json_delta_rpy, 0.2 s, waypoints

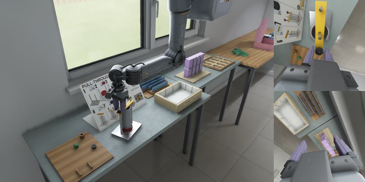R 289 -224 405, 0 0 -100, 86 -50 0, 94. L 181 534 186, 0 0 -100, -100 -2 0, 35. Base. Camera -437 1136 799, 55 -66 -51, -78 -63 -2

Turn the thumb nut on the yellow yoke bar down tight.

{"right": {"position": {"x": 0.0, "y": 0.0, "z": 0.1}}, "left": {"position": {"x": -0.1, "y": 0.0, "z": 0.1}, "rotation": {"roll": 0.0, "pitch": 0.0, "yaw": 29.5}}}
